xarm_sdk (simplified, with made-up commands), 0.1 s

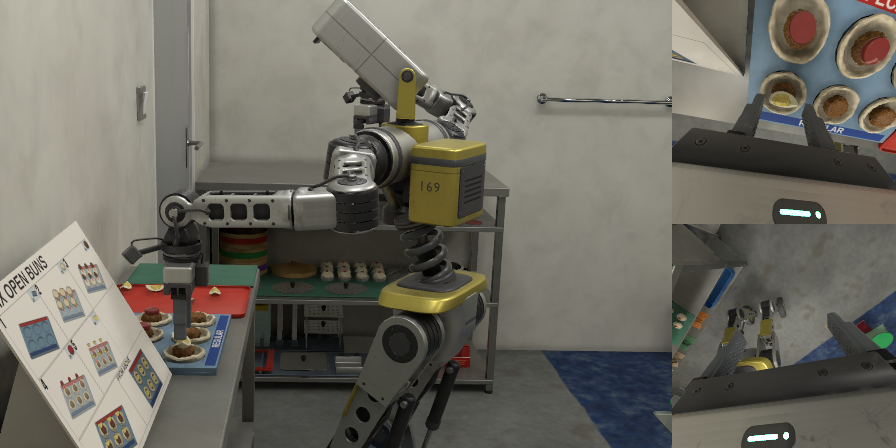R 275 -279 1135, 0 0 -100, -1 -100 0, 110. L 150 606 927, 0 0 -100, 55 -84 0, 52. Camera -813 1714 1429, 50 -84 -21, -86 -52 3
right.set_servo_cartesian([275.5, -279.1, 1134.7, -179.9, 0.0, -0.5])
right.set_gripper_position(850)
left.set_servo_cartesian([149.8, 606.5, 927.0, 179.8, 0.1, 33.2])
left.set_gripper_position(403)

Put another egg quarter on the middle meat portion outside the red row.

right.set_servo_cartesian([275.4, -279.4, 1134.6, -179.9, 0.0, -0.5])
left.set_servo_cartesian([170.9, 580.7, 939.5, 179.8, 0.1, 37.5])
